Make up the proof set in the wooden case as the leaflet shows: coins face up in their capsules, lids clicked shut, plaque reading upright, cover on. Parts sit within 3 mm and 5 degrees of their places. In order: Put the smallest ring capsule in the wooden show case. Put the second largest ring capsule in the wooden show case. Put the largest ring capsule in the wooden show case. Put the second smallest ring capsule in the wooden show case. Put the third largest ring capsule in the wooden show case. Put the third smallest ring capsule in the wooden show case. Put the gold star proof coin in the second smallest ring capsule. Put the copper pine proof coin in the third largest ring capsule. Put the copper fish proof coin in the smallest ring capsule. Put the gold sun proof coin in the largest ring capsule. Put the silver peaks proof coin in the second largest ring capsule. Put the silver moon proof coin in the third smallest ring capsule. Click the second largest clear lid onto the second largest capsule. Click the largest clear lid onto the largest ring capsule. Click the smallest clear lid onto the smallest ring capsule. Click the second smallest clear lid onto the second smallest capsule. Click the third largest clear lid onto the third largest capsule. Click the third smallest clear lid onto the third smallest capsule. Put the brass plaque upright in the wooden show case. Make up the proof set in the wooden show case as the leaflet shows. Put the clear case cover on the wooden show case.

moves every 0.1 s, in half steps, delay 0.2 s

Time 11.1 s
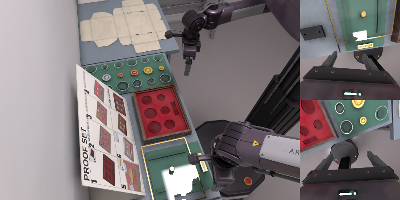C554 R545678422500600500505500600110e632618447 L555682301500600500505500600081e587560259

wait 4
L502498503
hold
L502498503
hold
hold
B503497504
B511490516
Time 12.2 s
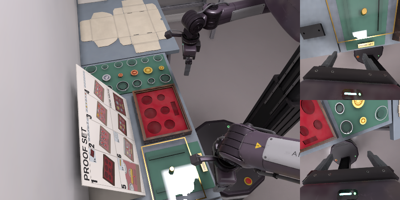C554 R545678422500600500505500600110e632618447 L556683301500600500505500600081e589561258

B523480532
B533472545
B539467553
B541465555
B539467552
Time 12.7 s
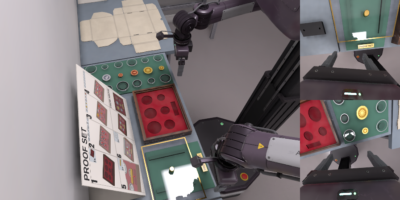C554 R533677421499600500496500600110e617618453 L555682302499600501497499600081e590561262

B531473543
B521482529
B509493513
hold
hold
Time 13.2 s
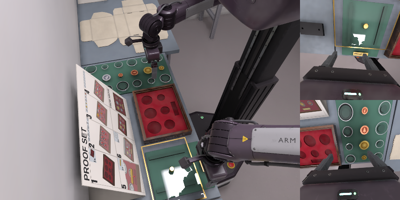C554 R505678419500600500479500598110e585618464 L547683305500600500479500598081e592561271

R503498500500500500500
hold
hold
hold
hold
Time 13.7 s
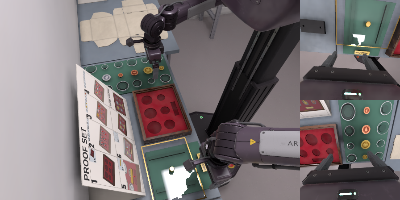C554 R507678417500600500479500598110e584618464 L549683303500600501479499598081e592561271

hold
R505532504 L504498502
R505566504500500500460
R504574505500500500460
R501564504498500501460
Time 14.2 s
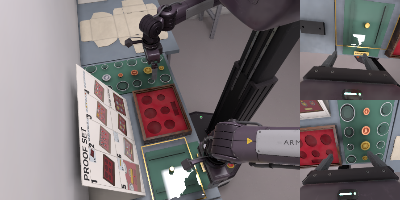C554 R506679418500600500479500598110e584618464 L549682304500600500479500598081e592561271

R502538503
R504510502500500500460
R504498502500500500460
R501498502500500500470
hold
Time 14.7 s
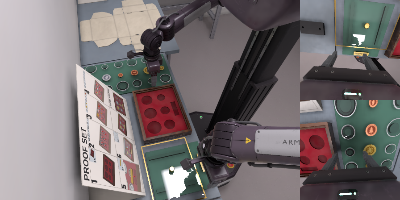C554 R507694418500600500479500598074e581618466 L548683304500600500479500598081e592561271

R500500503
hold
hold
hold
R501510502
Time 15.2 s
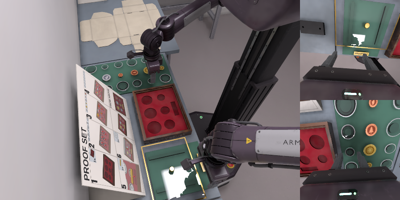C554 R507694418500600500479500598044e581619466 L548683304500600500479500598081e592561271

R500520503
R500522503
R500516503
R500510503
R501506502
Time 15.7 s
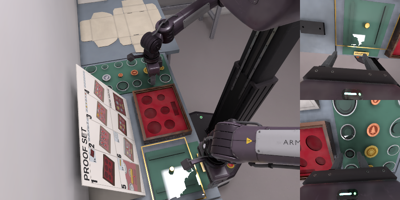C554 R507698418500600500479500598044e580619466 L548683304500600500479500598081e592561271

hold
hold
R500498503498500501480
hold
R501500502
hold
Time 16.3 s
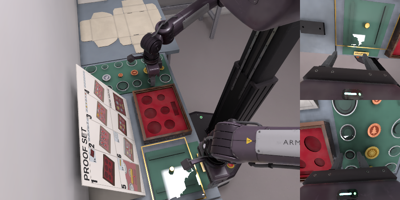C554 R507699418500600500479500598044e579619466 L548683304500600500479500598081e592561271

hold
hold
hold
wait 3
R502482503
R503466500
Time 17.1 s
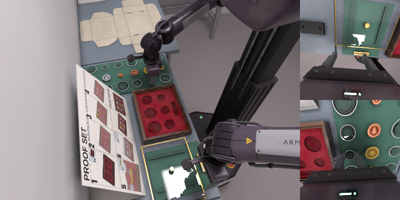C554 R507699418500600500479500598033e580619466 L548683304500600500479500598081e592561271

R508462487
R516466471
R524476448
R532486428
R534496421
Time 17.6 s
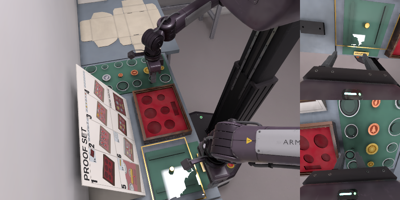C554 R508692415500600500479500598033e581618467 L548683304500600500479500598081e592561271

R532506425
R525514445
R515520467
R508520484
R505516496
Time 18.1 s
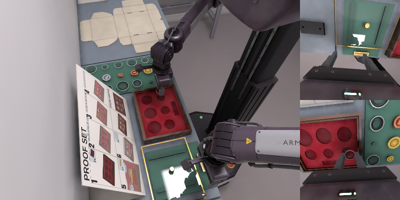C554 R516692395500600500479500598033e570621467 L548683304500600500479500598081e592561271

R502508503
hold
R500500503
hold
R501500502
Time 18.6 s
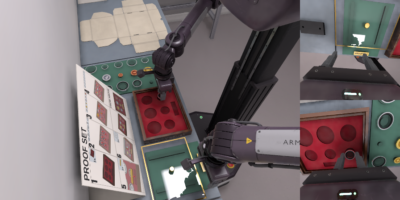C554 R517695393500600500479500598033e570621465 L548683304500600500479500598081e592561271

R500504503
R498510501
R498512501
R500510503
R500506503
R501504502
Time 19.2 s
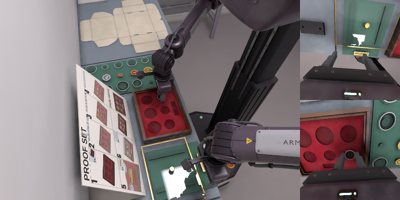C554 R517697393500600500479500598033e569622465 L548683304500600500479500598081e592561271

hold
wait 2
R501500502500500500510
R501500502500500500507
hold
hold
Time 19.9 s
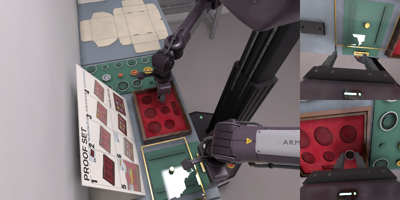C554 R517699393500600500479500598033e569622464 L548683304500600500479500598081e592561271

hold
hold
hold
hold
R502484503
R502468506
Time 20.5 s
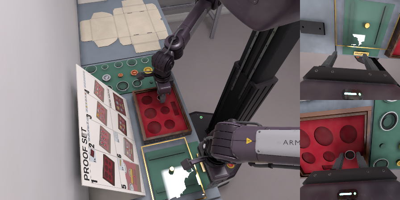C554 R517699393500600500479500598040e569622464 L548683304500600500479500598081e592561271

R504464519
R508468539500500500522
R515476566
R521486588
R524496596
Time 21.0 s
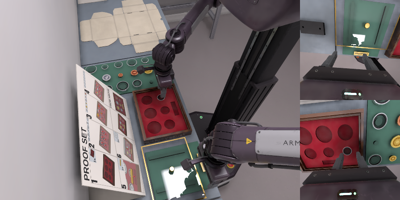C554 R517692397500600500479500598040e572620468 L548683304500600500479499598081e592561271

R521504588
R516512567
R510516542
R504516519
R500514507
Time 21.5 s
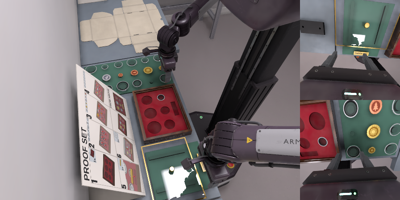C554 R523691419500600499479501598062e589612477 L549682304500600500479500598081e592561271

R500508503
hold
hold
R502510503
R502520503
